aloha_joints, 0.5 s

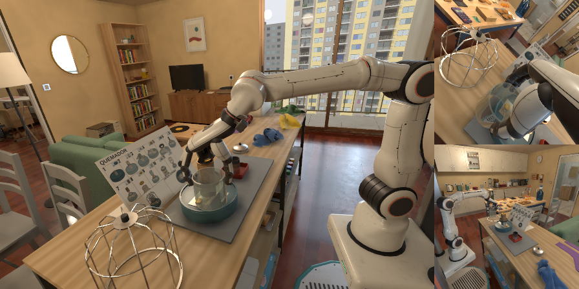R joints -12 -4 97 -25 59 0, 613 106 1063, 0 0 -100, 100 -1 0, 95, tips 21 6 176, 34 122 178, 9 122 178, -14 61 79, -31 59 72. Torso joints 367. Camera 455 656 1426, 20 -89 -40, -98 -18 -8
[-0.202, -0.064, 1.701, -0.442, 1.028, 0.001, 0.69, 0.021, 0.006, 0.176, 0.034, 0.122, 0.178, 0.009, 0.122, 0.178, -0.014, 0.061, 0.079, -0.031, 0.059, 0.072, 0.367]

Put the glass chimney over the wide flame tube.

[0.064, 0.057, 1.352, -0.171, 1.314, -0.702, 0.59, 0.021, 0.023, 0.176, 0.033, 0.113, 0.178, 0.009, 0.115, 0.177, -0.014, 0.062, 0.079, -0.031, 0.059, 0.072, 0.367]
